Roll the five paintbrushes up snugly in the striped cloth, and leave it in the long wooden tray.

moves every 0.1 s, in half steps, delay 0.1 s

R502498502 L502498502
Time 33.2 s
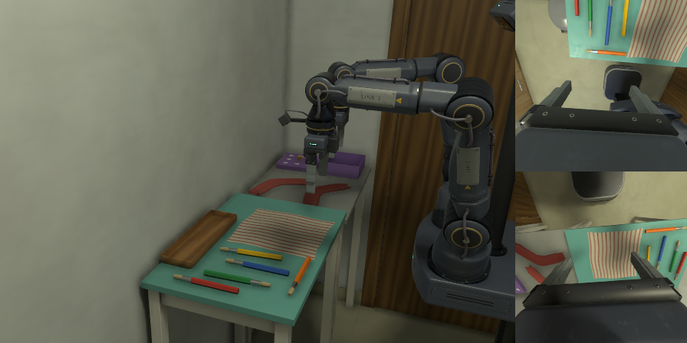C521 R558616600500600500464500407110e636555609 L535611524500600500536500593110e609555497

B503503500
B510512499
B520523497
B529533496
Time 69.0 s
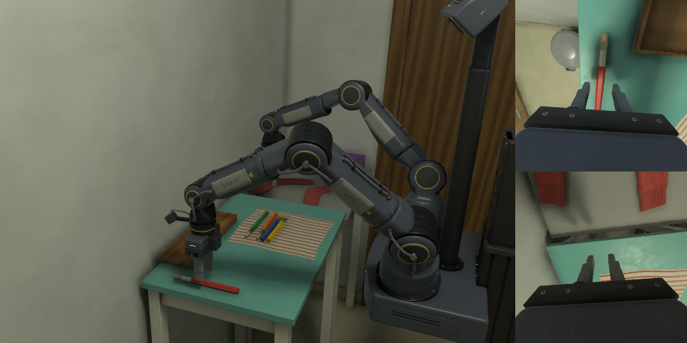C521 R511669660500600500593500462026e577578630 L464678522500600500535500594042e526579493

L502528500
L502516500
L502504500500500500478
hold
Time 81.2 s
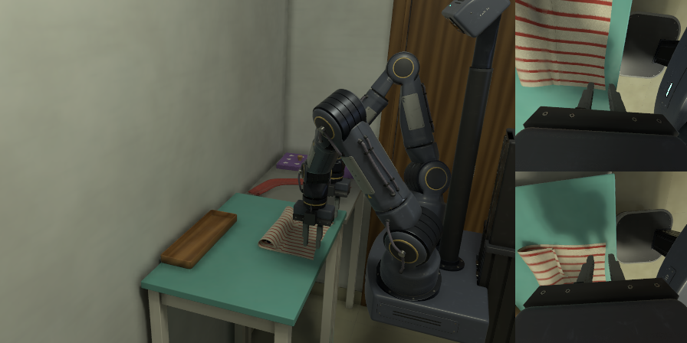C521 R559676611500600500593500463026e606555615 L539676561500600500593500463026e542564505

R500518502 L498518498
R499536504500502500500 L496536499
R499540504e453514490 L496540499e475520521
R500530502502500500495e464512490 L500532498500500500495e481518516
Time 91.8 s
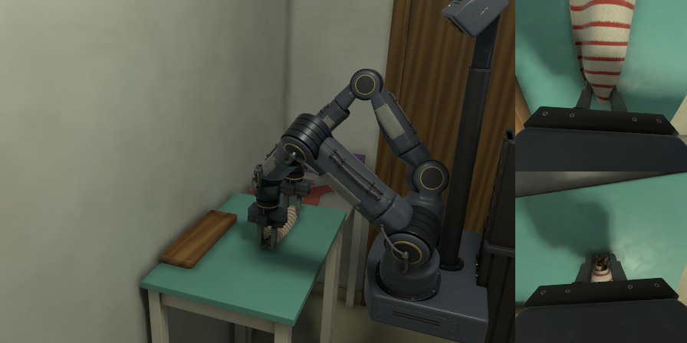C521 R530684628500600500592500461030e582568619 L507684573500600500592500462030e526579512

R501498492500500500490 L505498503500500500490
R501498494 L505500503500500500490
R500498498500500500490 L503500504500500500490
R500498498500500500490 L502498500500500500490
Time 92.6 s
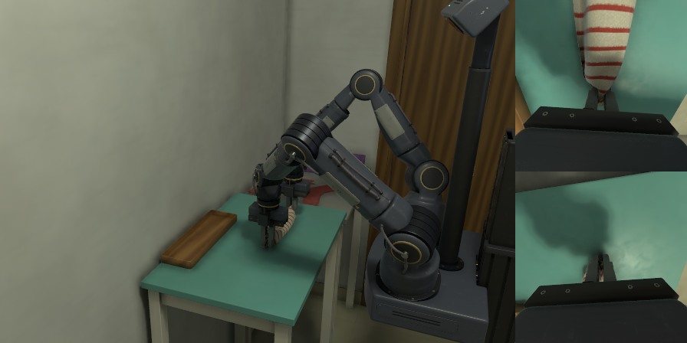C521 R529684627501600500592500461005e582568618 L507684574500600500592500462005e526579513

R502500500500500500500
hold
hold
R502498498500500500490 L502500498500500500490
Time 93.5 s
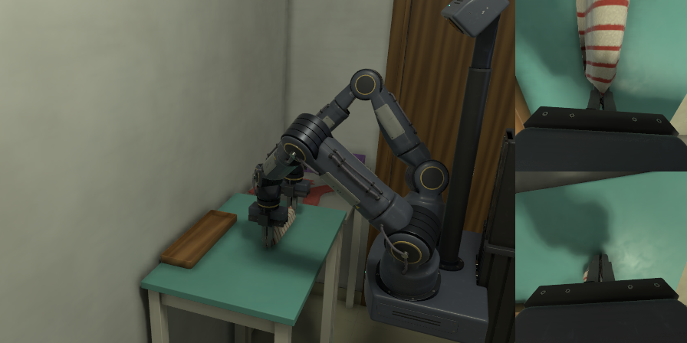C521 R529684627500600500592500461004e582568619 L507684574501600500592500462004e526579513

hold
hold
hold
hold
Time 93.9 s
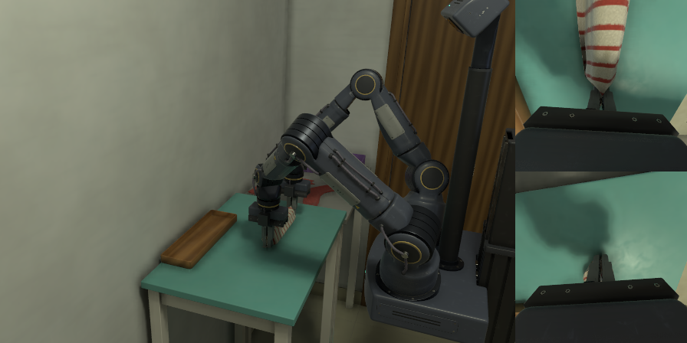C521 R529684627500600500592500461004e582568619 L507684574501600500592500462004e526579513

hold
hold
hold
hold
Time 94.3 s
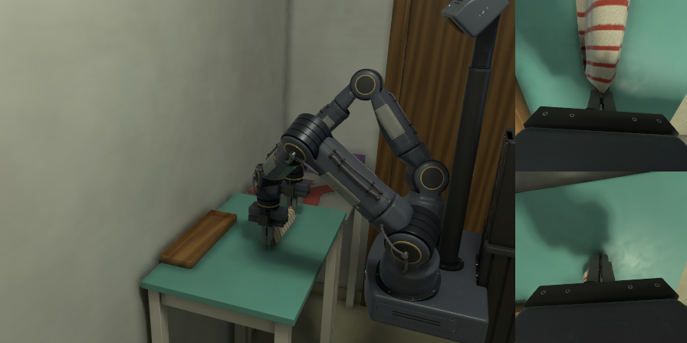C521 R529684627500600500592500461004e582568619 L507684574501600500592500462004e526579513

hold
hold
hold
hold
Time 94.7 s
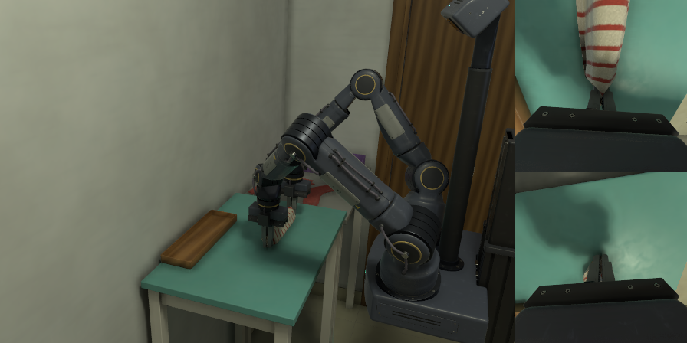C521 R529684627500600500592500461004e582568619 L507684574501600500592500462004e526579513

hold
hold
hold
hold
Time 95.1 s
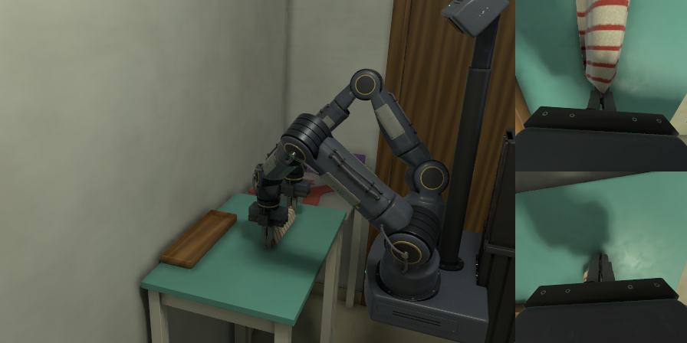C521 R529684627500600500592500461004e582568619 L507684574501600500592500462004e526579513

hold
hold
hold
hold
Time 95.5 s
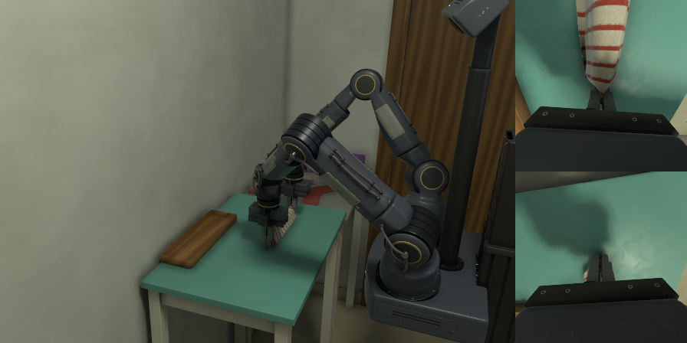C521 R529684627500600500592500461004e582568619 L507684574501600500592500462004e526579513

hold
hold
hold
hold
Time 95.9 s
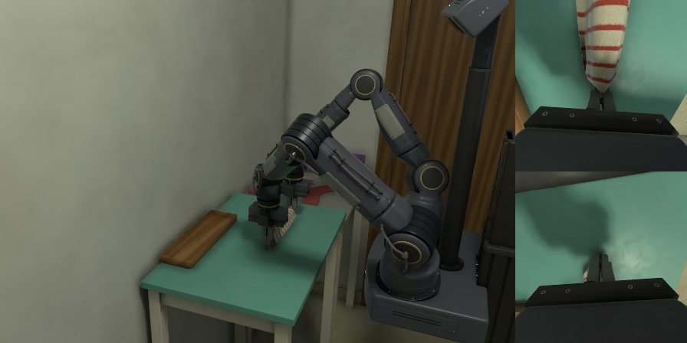C521 R529684627500600500592500461004e582568619 L507684574501600500592500462004e526579513

hold
hold
hold
hold
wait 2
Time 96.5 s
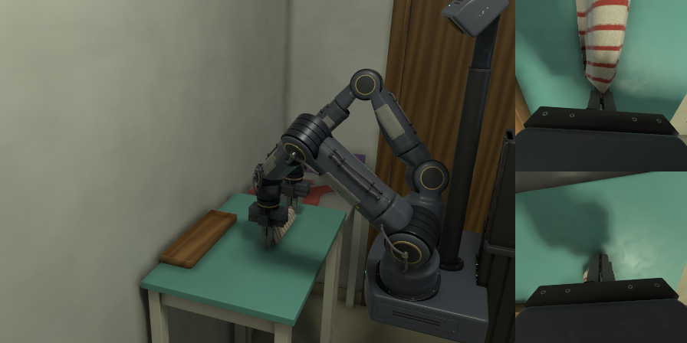C521 R529684627500600500592500461004e582568619 L507684574501600500592500462004e526579513

hold
hold
hold
R500498500 L502496500
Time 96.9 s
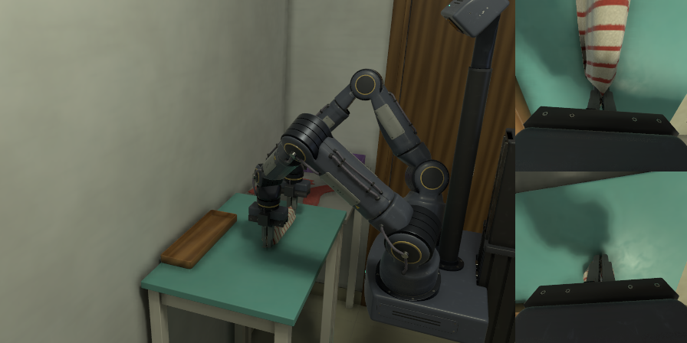C521 R529684627500600500592500461004e582568619 L507684574501600500592500462004e526579513

R498484498 L498484498
R495468495 L493470497
R484452489 L482452491
R468446483 L470444483
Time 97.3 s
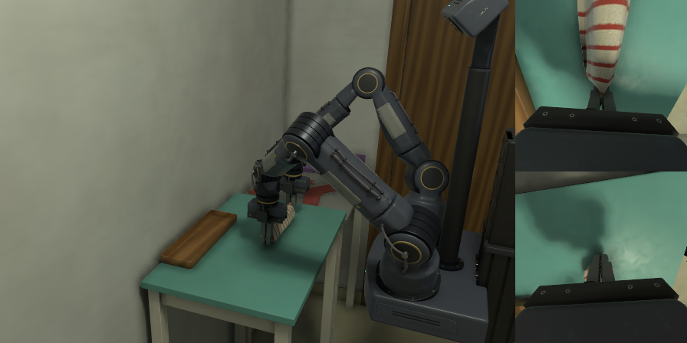C521 R528679626500600500592500461003e584566618 L506680573501600500592500462004e527578512

R451454475501500504500 L451454475503500504500
R433466468503500508500 L433466470503500508500
R422484464504498509500 L422482464504500509500
R413494461504498511500 L415492461504498511500
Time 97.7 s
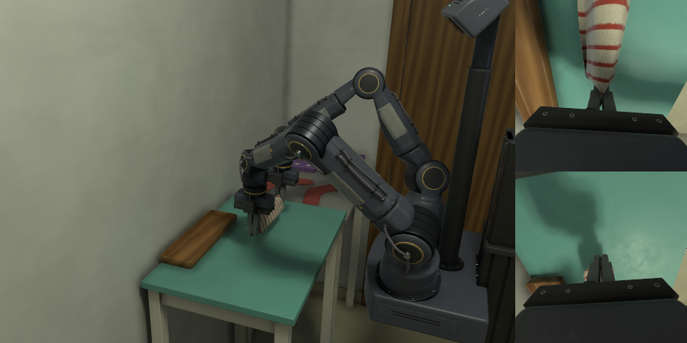C521 R516671621497600502592503461003e583566615 L494671568497600502592503462004e528576506

R409498460505500513500 L413498459505498513500
R409498460505500513500e450532462 L413498459505500513500
R411498459505498513500e452536460 L413498459505500513500
R413498461505498513500 L415498461505498513500
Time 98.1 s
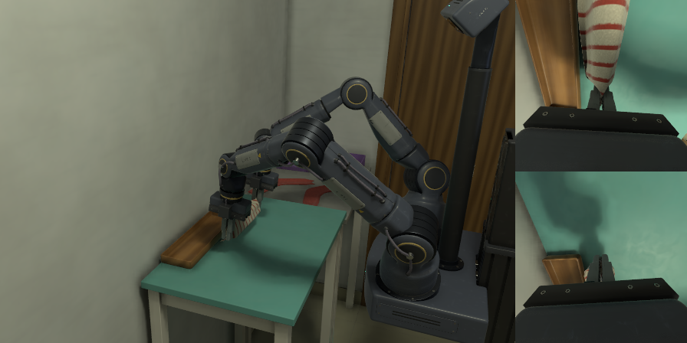C521 R496670612489599505592512462003e572572608 L475670559489599505592513462004e526578501

R415500467505498513500 L417500469504498511500
R421506478502500512500 L423506480504500509500
R430516497 L430516497
R443524513500500502500 L443522513
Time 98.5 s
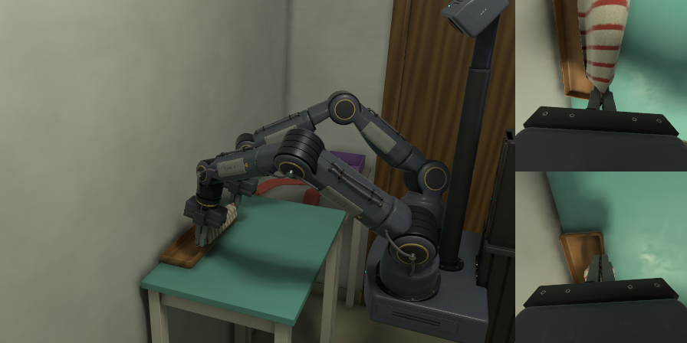C521 R477672606481598507591520463003e562582601 L456672553481598508591520464004e522584498

R456528516 L459526518
R470528514 L470528514
R479524510 L481524510
R483522507 L483522509
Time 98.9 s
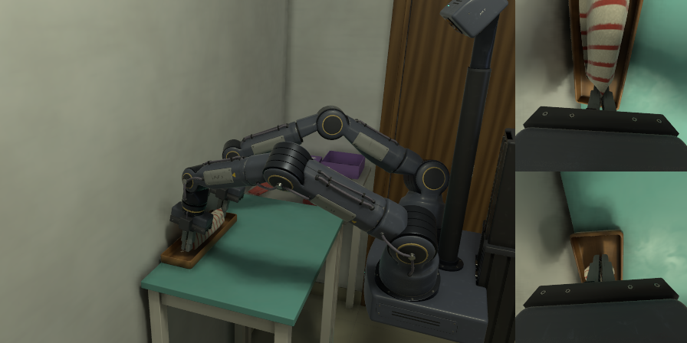C521 R468678609481598508591520464003e555593602 L447678556481598508591520464004e516593503

R485520507 L485520509
R487516506 L489516506
R494508503 L495508505
hold
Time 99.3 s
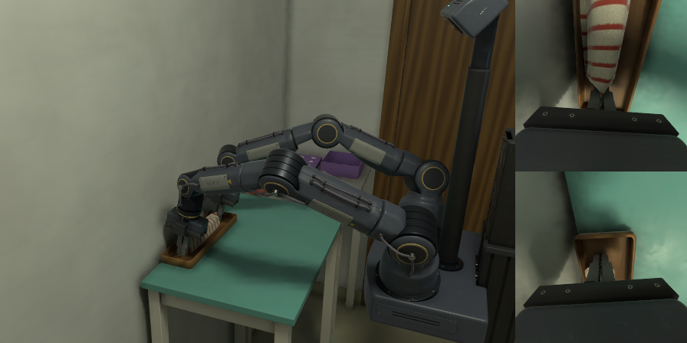C521 R465682611481598508591521464003e552600602 L444682557481598508591521464004e514598506

hold
hold
hold
R502500500500500502527 L502498500500500500526
R502498500 L502496500
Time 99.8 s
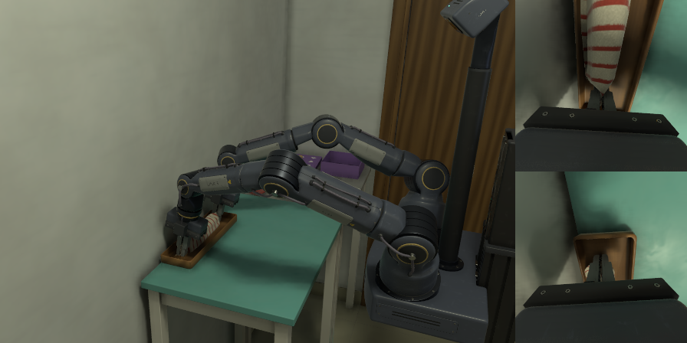C521 R465682611481598508591521464003e551601602 L444682557481598508591521464004e513599506

R502498500500500500500
R502498502 L502496500
R508488513 L500488488
R516474521 L498474476
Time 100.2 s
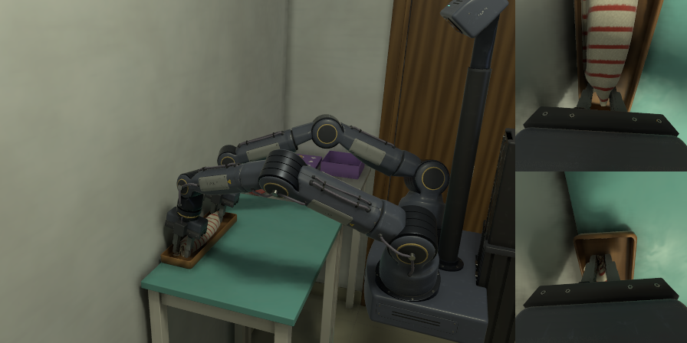C521 R465682611481598508591521464022e551600602 L444682557481598508591520464030e513598506

R519456517 L504456477
R522438508 L511440482
R529430501 L519430482
R538430497 L531428480
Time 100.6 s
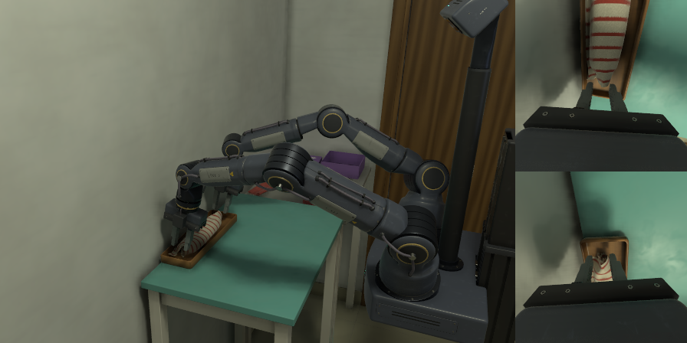C521 R469671614480598508591521464030e555593604 L445672552481598508591521464030e516593502

R557434489 L549432471
R574438484 L566438461
R572450483 L564450464e544450453
R557462487 L552462472
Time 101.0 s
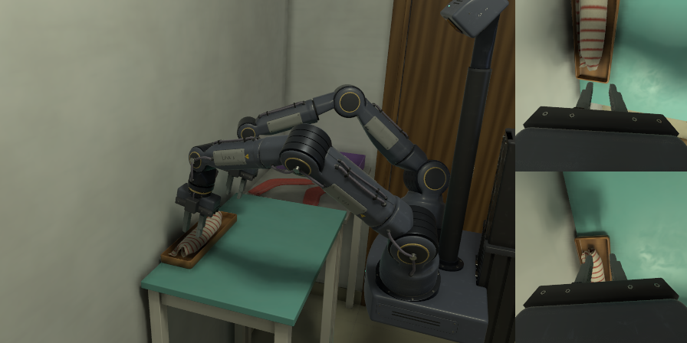C521 R482658611480598508591522464030e566577605 L456658545480598508591521464030e525580494

R531480494 L528482485
hold
hold
hold
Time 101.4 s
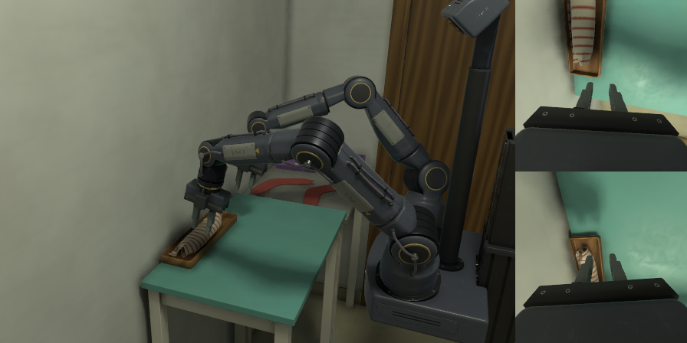C521 R487654610480598508591521464030e573571604 L461654543481598508591521464030e530575489

hold
hold
R502498502
R505498503
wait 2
